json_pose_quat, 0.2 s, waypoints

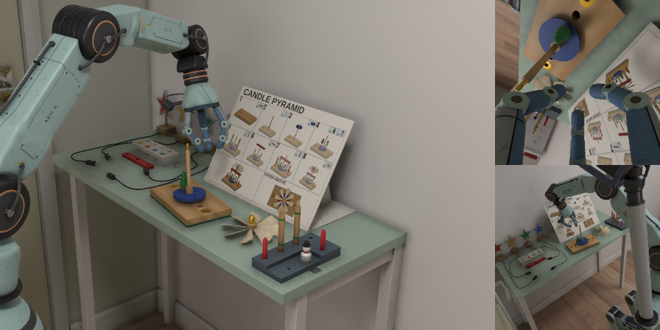R 546 55 142, -6 -38 -92, 100 -6 -4, 34, tips 0 -25 146, 22 13 147, -22 13 146. Base. Camera -440 -1146 724, 63 68 -38, 74 -67 2
{"arm": {"position": [0.546, 0.055, 0.142], "rotation": [0.120, 0.710, 0.676, -0.158], "gripper": 0.034, "thumb": [0.000, -0.025, 0.146], "index": [0.022, 0.013, 0.147], "middle": [-0.022, 0.013, 0.146]}, "base": [0.000, 0.000, 0.000]}

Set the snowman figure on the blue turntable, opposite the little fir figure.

{"arm": {"position": [0.542, -0.005, 0.191], "rotation": [0.164, 0.741, 0.642, -0.113], "gripper": 0.035}}
